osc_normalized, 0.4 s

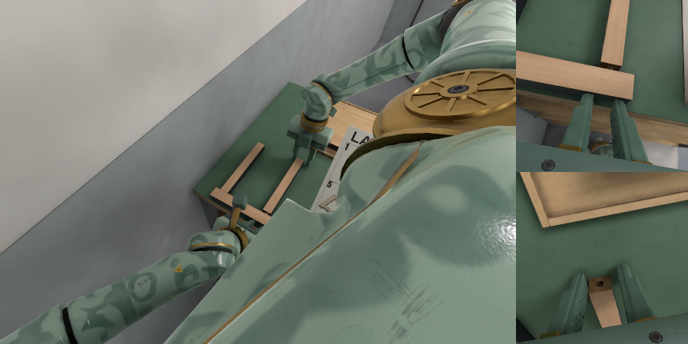R 272 -502 17, -2 18 -98, -99 -12 0, 32. L 244 -250 19, 7 -66 -75, -99 -11 0, 20. Base. Head -52 54. Camera 84 -58 604, 36 -45 -81, -78 -62 0

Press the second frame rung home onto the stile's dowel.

[0.013, -0.058, 0.002, 0.024, 0.001, -0.002, 0.41, 0.000, 0.000, 0.000, 0.000, 0.000, 0.000, 0.63, 0.000, 0.000, 0.000, 0.000, 0.000]
